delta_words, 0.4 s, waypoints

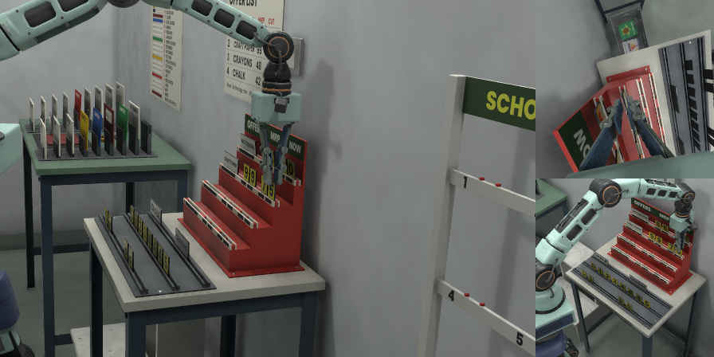R 31 373 1533, 1 100 -1, -93 1 -37, 12. Base. Camera 572, 1 24 97, 100 -5 0

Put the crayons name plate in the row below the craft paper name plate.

R left 37 up 14 away 5 tipaway 0 open 9
